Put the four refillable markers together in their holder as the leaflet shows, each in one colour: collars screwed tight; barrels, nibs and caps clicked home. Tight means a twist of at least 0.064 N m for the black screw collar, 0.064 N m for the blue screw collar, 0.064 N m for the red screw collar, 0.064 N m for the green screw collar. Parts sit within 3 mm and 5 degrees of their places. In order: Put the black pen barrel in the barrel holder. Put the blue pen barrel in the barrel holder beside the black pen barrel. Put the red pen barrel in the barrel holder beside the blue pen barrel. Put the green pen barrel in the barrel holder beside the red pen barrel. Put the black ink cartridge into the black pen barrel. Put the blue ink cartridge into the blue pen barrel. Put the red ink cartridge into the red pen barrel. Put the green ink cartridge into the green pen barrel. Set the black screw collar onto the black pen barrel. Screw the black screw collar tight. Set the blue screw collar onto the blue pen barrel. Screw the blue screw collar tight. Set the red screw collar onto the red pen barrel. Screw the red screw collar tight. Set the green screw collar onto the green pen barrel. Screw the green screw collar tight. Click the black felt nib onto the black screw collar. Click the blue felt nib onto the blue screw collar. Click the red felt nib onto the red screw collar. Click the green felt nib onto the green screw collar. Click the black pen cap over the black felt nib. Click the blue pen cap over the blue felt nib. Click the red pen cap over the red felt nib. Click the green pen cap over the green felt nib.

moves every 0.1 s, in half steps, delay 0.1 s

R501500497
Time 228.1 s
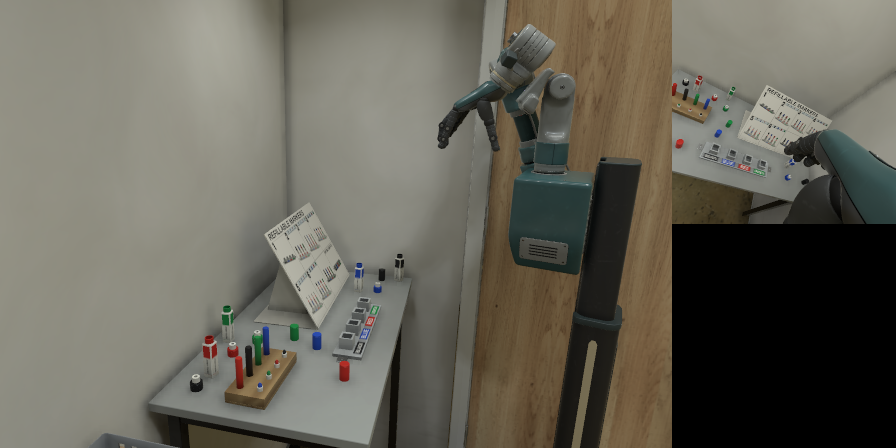C515 R573519508500600500414500551096t515488623i521606624m504606625r487607622l472604602e617478575

Rm500498500
Ri498500500m500481499r500489501l500498501
R502500499i496500500m500456485r500458494l502476507
Ri495500500m502445462r502437467l506446496
Rm502459456r503449447l507439468
Ri498500500m502482469r502477457l505461455
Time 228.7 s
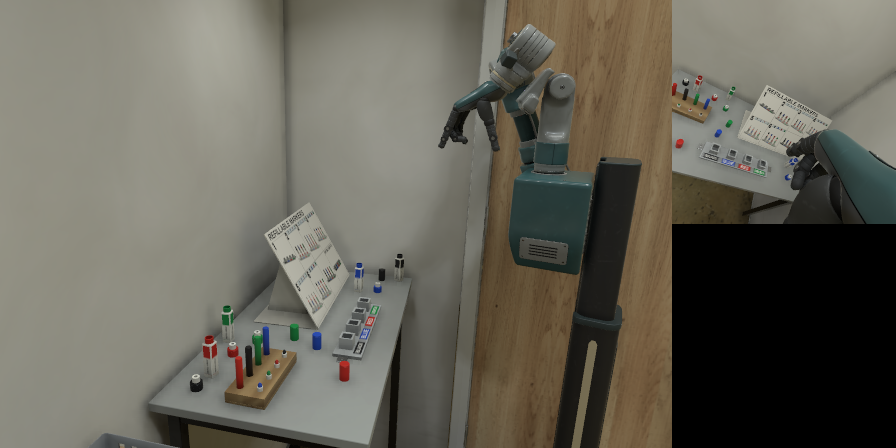C515 R573519508500600500414500551072t515488623i516604624m506545585r490540580l478541587e617478575

Rl501489465
Rm500499494r500500496l500501484
Rm500500495r500500498l500501494
Rr500501495l501500497 B500502500
Rr500501496 B499508500
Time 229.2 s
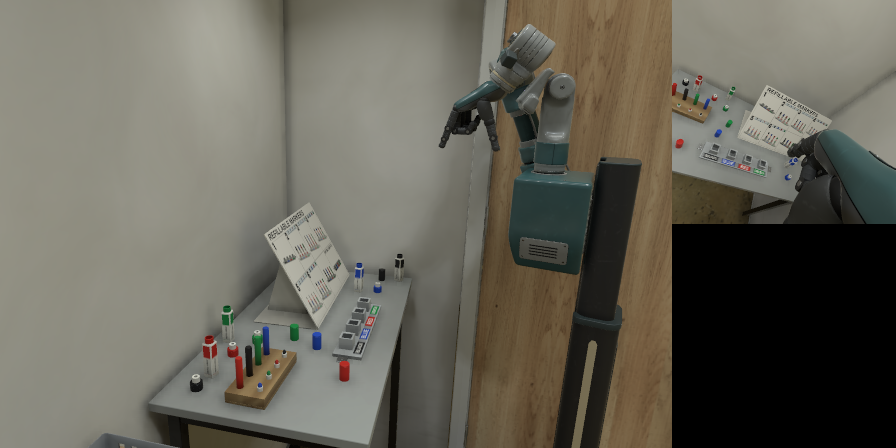C515 R573519508500600500414500551072t515488623i515605624m506544574r490540567l479539560e617478575

Rr500500498 B498516501
Rr500500499 B498524501
B497531502
B496539502
B495545502
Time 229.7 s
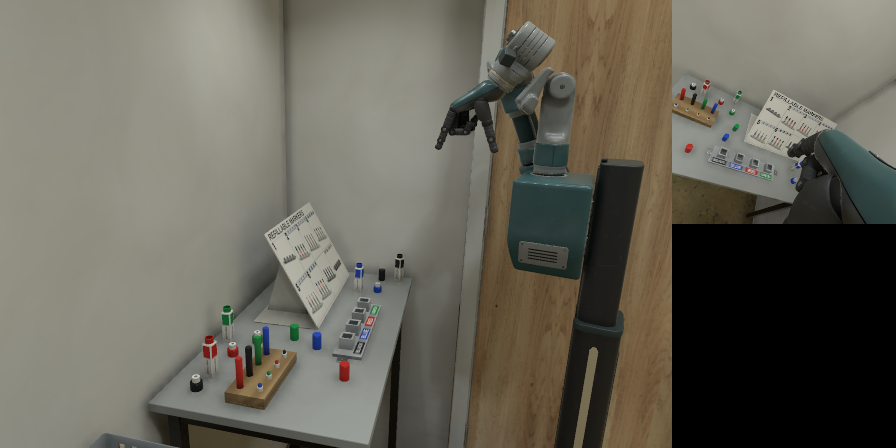C515 R566519494500600500414500551072t515488623i515605624m506544574r490540566l479539560e611478563

B495551502
B495555503
B495559503
B494562503
B494564503
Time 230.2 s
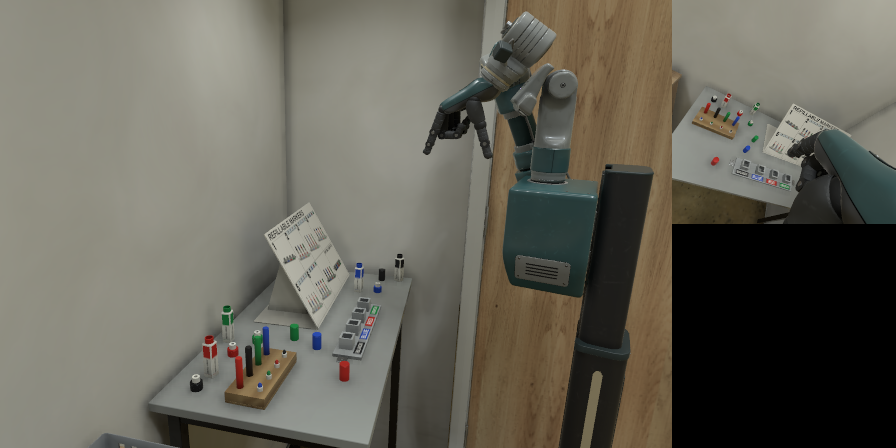C515 R553519466500600500413500550072t515488623i515605624m506544574r490540566l479539560e598478537

B493565503
B494565503
B494565503
B494563503
B494560503
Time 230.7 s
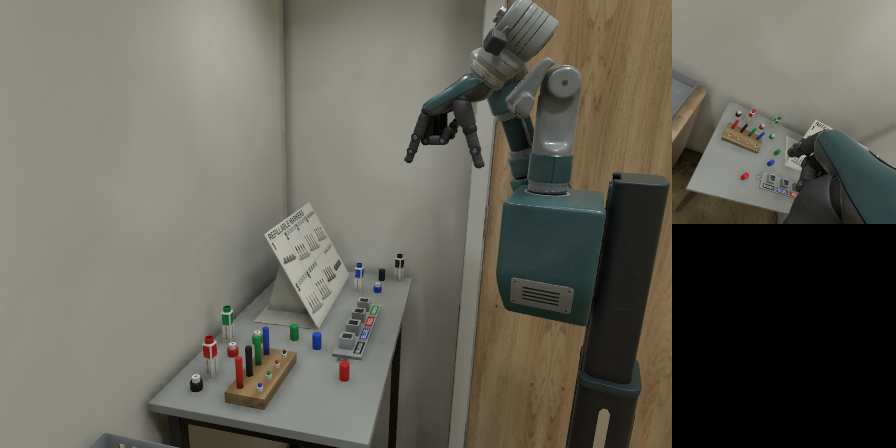C515 R541519437500600500413500549072t515488623i515605624m506544574r490540566l479539560e583478506

B494555502
B495551502
B496545502
B496539502
B497532502
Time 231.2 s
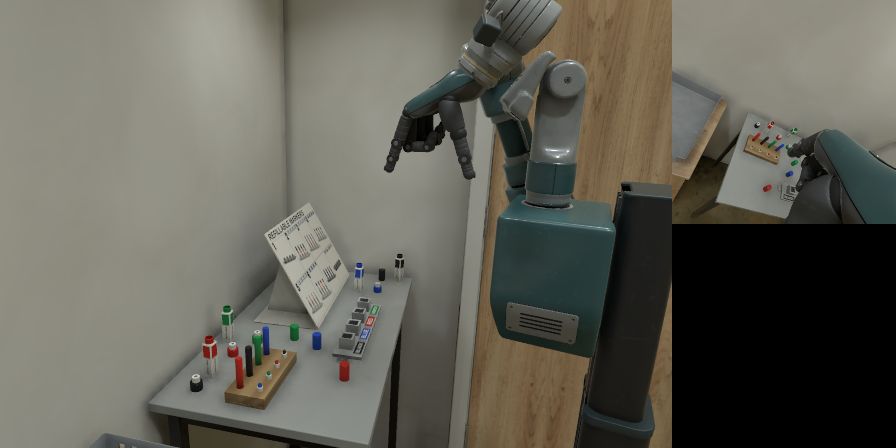C515 R530519413500600500412500548072t515488623i515605624m506544574r490540566l479539560e572478482

B497526501
B498518501
B499509500
hold
hold
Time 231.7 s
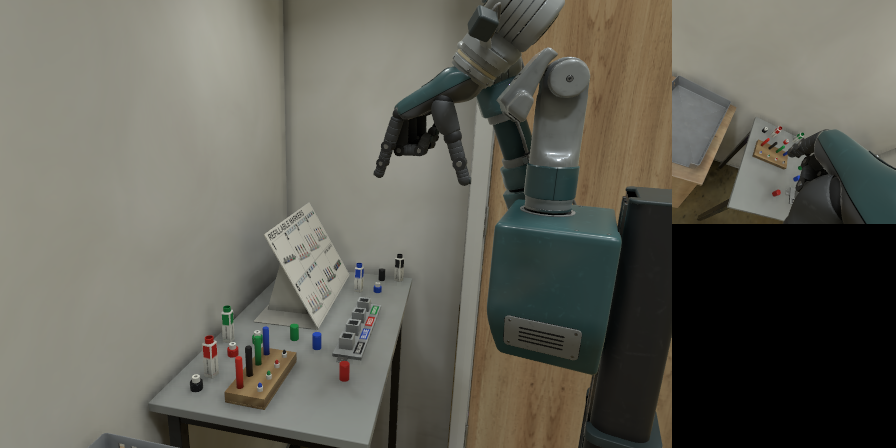C515 R527519405500600500412500548072t515488623i515605624m506544574r490540566l479539560e569478475

hold
hold
hold
hold
hold
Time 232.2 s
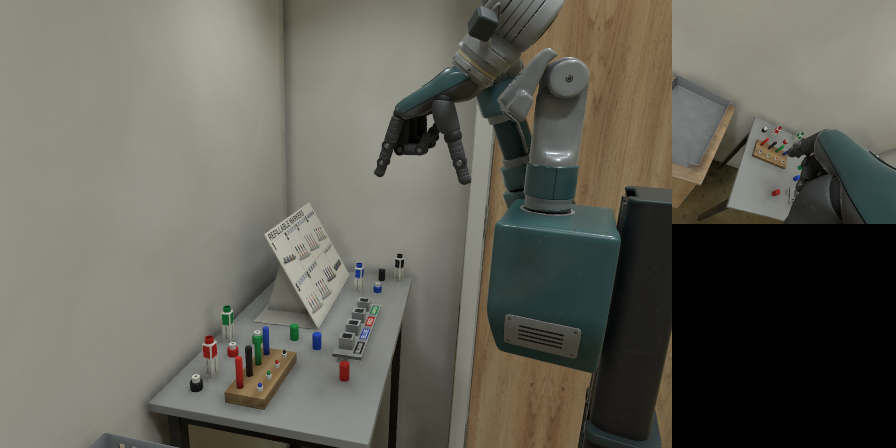C515 R527519406500600500412500548072t515488623i515605624m506544574r490540566l479539560e569478475

hold
E498500
E483496
E459490
E440486
E440486
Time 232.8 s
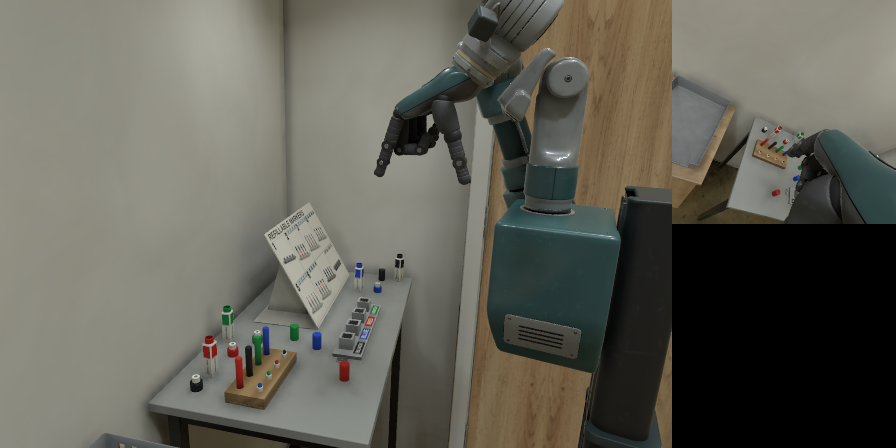C515 R527519406500600500412500548072t515488623i515605624m506544574r490540566l479539560e569478475

E459491
hold
hold
hold
hold
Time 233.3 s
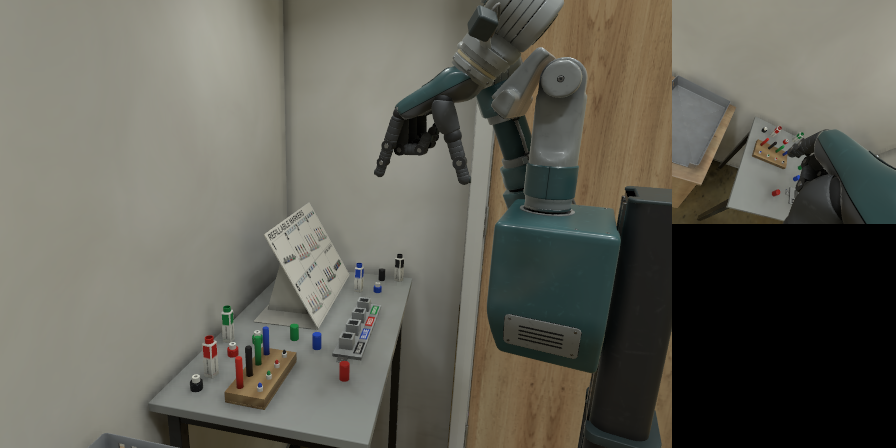C515 R527519406500600500412500548072t515488623i515605624m506544574r490540566l479539560e569478475

hold
hold
R504498518t500504501i500497501e516496514
R508500540502502499500t500509501i500491501e521496534
R514514569503502498500t500511501i500489501e519500561
R514532588502502496500t500513500i500488500e513508579
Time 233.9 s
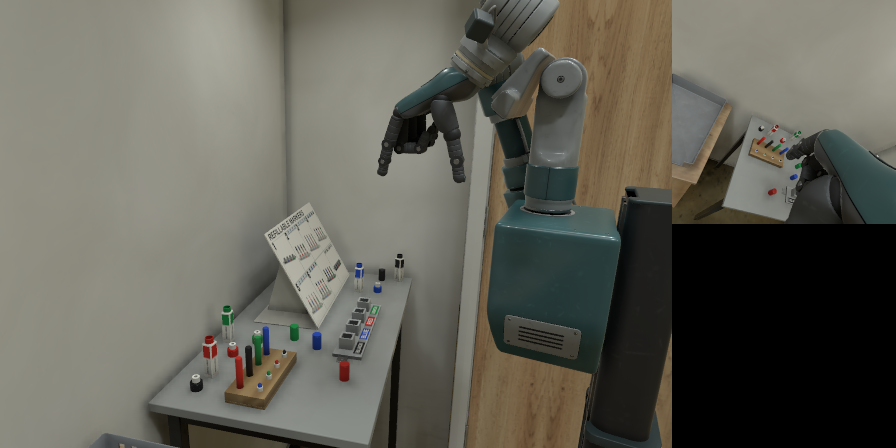C515 R529520413501600501413500549059t515496624i516596625m506544574r490540566l479539560e572477481

R514542599502504496500t500512500i500487500
R516542600502504496500t500513500i500487500
R515536582503504498500t500514500i500487500
R508520544503502498500t500505500i500496500
Rt501517498i501484498m500500498r500500498l500501498
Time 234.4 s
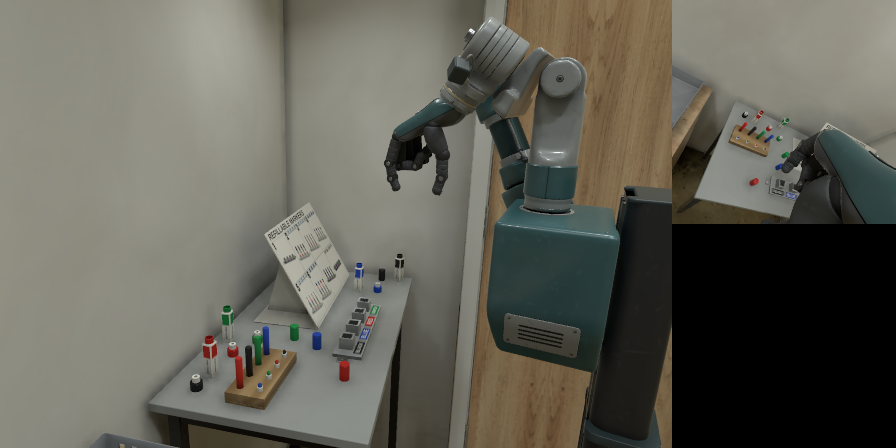C515 R532529436503600502414501551032t515515624i516578625m506544574r490540566l479539560e575482501

Rt500501500i500497500m500500501r501500500l500501500
Rt499502500i499498500m500500501r500500501
Rt499497501r500500501l500500501
hold
hold
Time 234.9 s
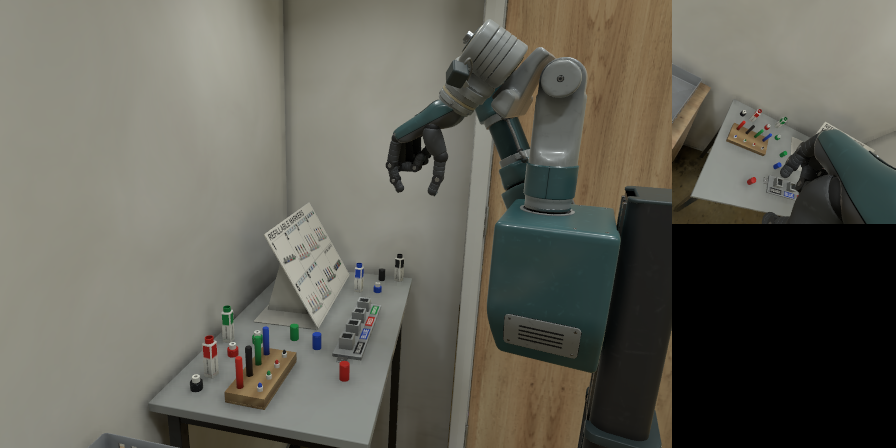C515 R531529436503600503414501551025t515519625i515574625m506543574r490540566l478539560e575482501

R501500495
R503500493
hold
hold
hold
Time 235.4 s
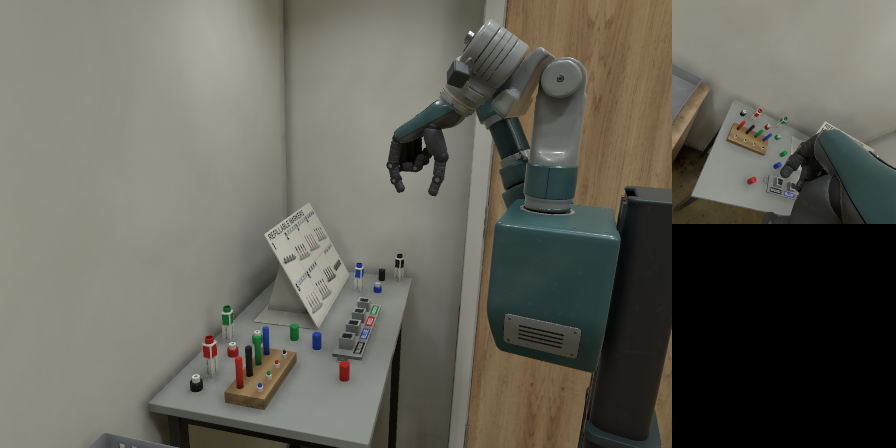C515 R532529435503600503414501551025t515519625i515574625m506543574r490540566l478539560e575482501

R491500520
R479498546
R469498575
R462498591
R463502600
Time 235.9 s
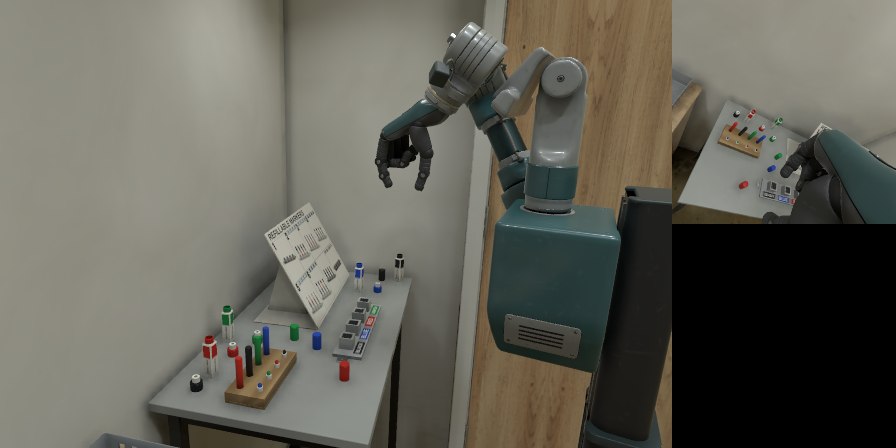C515 R525528449503600503414502551025t515519625i515574625m506544574r490540566l478539560e576487512

R465504601e522544571
R471508599502500499500e528544565
R477512601503502498500
R482516602
R488522603506502499500
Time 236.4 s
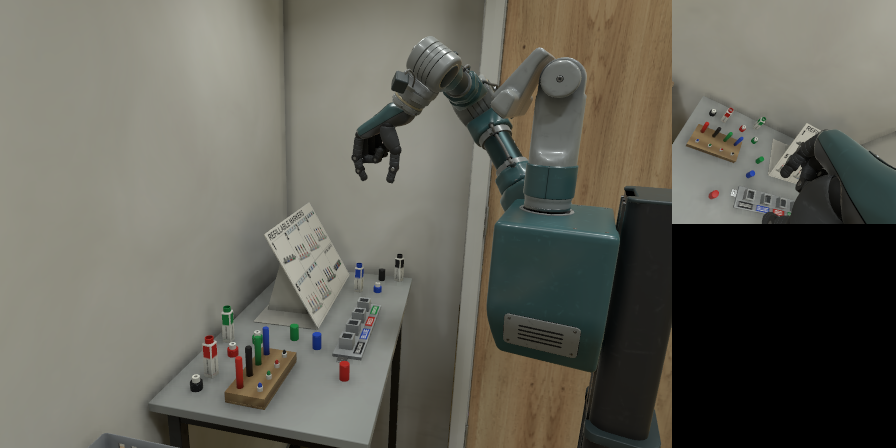C515 R517531480505600504415502552025t515519625i515574625m506544574r490540566l478539560e582500530

R495528604505502497500
R501532602505502497500
R509534600505504497500e550552544
R516538596507504496500e553550538
R521542592509504495500e554552535
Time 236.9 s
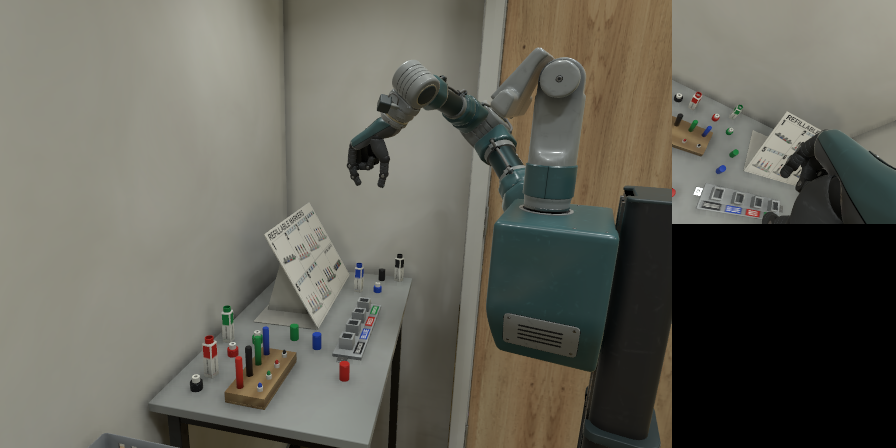C515 R518539505508599508416503554025t515519625i515574625m506544574r490540566l478539560e594513542

R526546592509504495500e556556531
R527548591508504493500e559554527
R529550590506504494500
R531548589507504496500
R531550589509504495500
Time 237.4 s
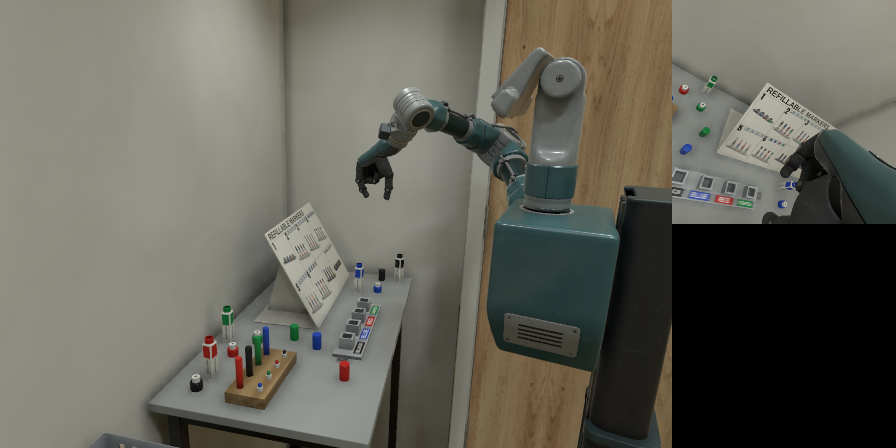C515 R525552530513598513418504558025t515519625i515574625m506544574r490540566l478539560e608528549

R531548589509504495500
R529548590509504495500
R529548590509504495500
R531548589509504495500
R532550591509504495500
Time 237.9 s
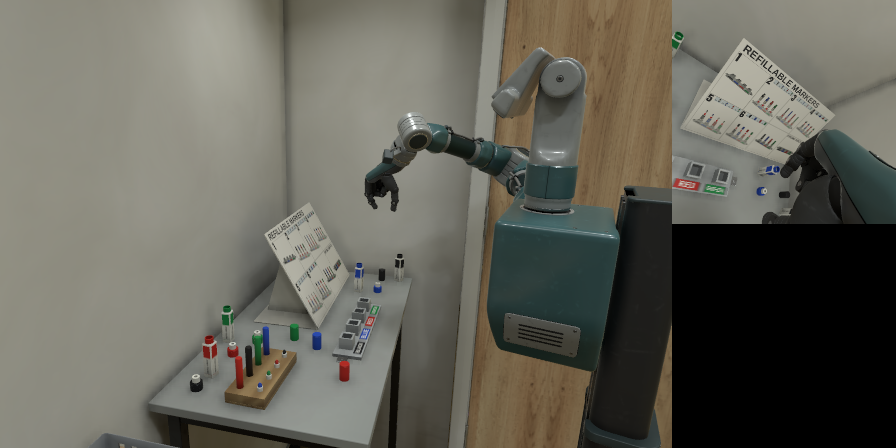C515 R534566557520596519421504561025t515519625i515574625m506544574r490540566l478539560e621541551

R530548592509504495500
R529548590507504496500
R529548590508504498500
R529550590510504497500
R531548589509504495500
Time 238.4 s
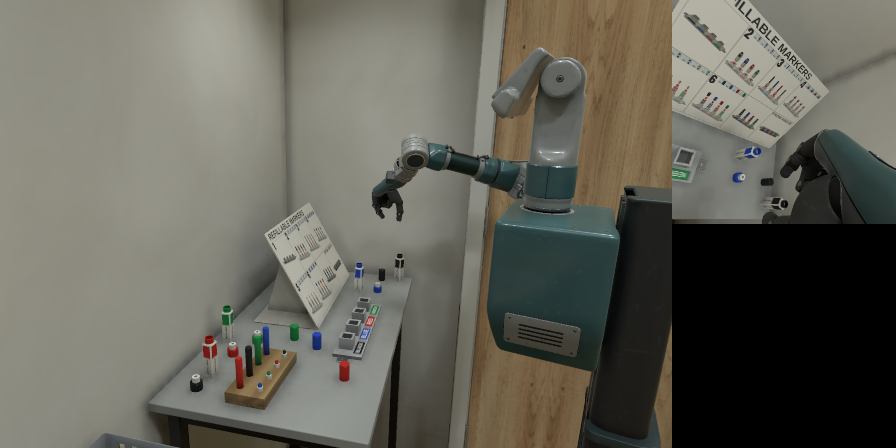C515 R541578580524594524423503564025t515519625i515574625m506544574r490540566l478539560e629549549

R529548590509504495500
R530548592510504497500
R530548592510504497500
R532548591510504497500e503502498
R529548590510504497500
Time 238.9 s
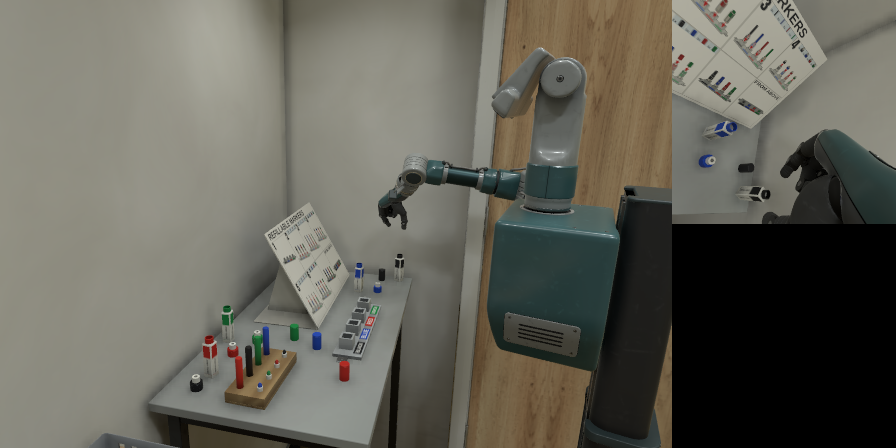C515 R550592607530591530426502567025t515519625i515574625m506544574r490540566l478539560e632552549

R529548590510504497500
R527550591507504496500
R527548591508504498500
R526556580508502498500
R522562566508502498500
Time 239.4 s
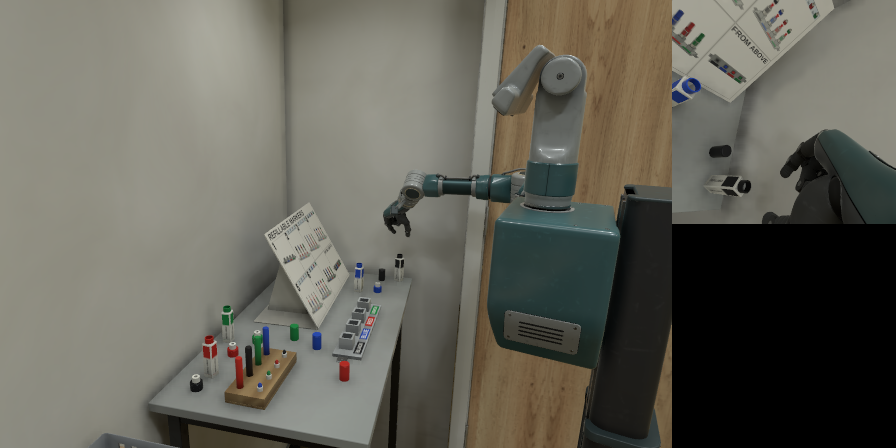C515 R557607630534588534428501570025t515519625i515574625m506544574r490540566l478539560e627553550

R513560541506502499500
R503552517
R500530500
hold
R500498496
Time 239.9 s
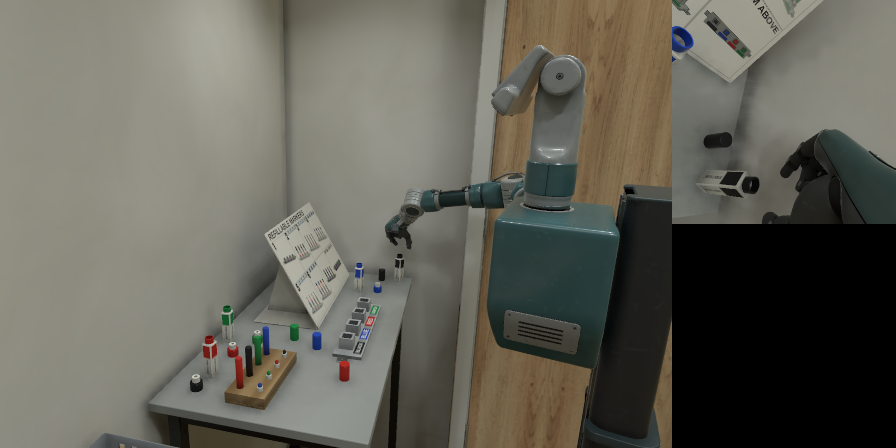C515 R558616635535587535429500570025t515519625i515574625m506544574r490540566l478539560e624554551

hold
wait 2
R500496496
R498496497
hold
hold
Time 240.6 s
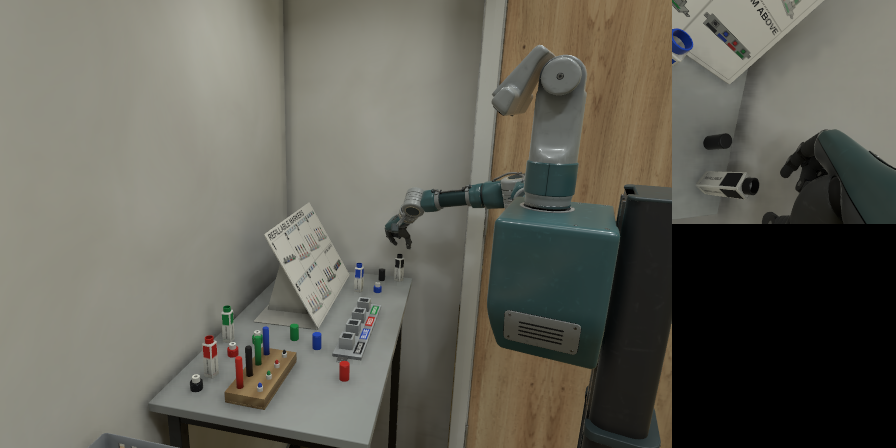C515 R558616635535587536429500570025t515519625i515574625m506544574r490540566l478539560e623554551

hold
R498516497
R495536496500502500500
R495548496
R496548498
